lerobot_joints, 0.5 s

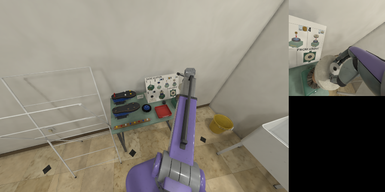R joints 39 99 152 -11 -63 18, 609 -479 294, 0 0 -100, 56 -83 0, 34, tips 15 18 122, 24 67 123, 6 66 123, -8 29 66, -17 31 58. Torso joints 697. Base. Camera 33 143 881, 67 -23 -70, -33 -95 0
{"j1.pos": 39.3, "j2.pos": 98.9, "j3.pos": 151.6, "j4.pos": -11.0, "j5.pos": -63.3, "j6.pos": 18.1, "grip.pos": 37, "thumb_x.pos": 14.9, "thumb_y.pos": 17.8, "thumb_z.pos": 122.1, "index_x.pos": 24.0, "index_y.pos": 67.2, "index_z.pos": 123.0, "middle_x.pos": 6.2, "middle_y.pos": 66.4, "middle_z.pos": 123.0, "ring_x.pos": -8.0, "ring_y.pos": 29.3, "ring_z.pos": 66.2, "little_x.pos": -16.9, "little_y.pos": 31.1, "little_z.pos": 58.3, "t1.pos": 697.4, "forward.pos": 0.0, "left.pos": 0.0, "turn_left.pos": 0.0}

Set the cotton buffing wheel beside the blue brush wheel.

{"j1.pos": 37.2, "j2.pos": 100.3, "j3.pos": 148.6, "j4.pos": -11.7, "j5.pos": -65.0, "j6.pos": 19.2, "grip.pos": 19, "thumb_x.pos": 16.7, "thumb_y.pos": 35.8, "thumb_z.pos": 118.0, "index_x.pos": 22.0, "index_y.pos": 57.4, "index_z.pos": 121.1, "middle_x.pos": 6.2, "middle_y.pos": 57.4, "middle_z.pos": 119.9, "ring_x.pos": -8.2, "ring_y.pos": 29.8, "ring_z.pos": 64.4, "little_x.pos": -16.9, "little_y.pos": 30.7, "little_z.pos": 58.6, "t1.pos": 697.5, "forward.pos": -0.1, "left.pos": 0.0, "turn_left.pos": 0.0}
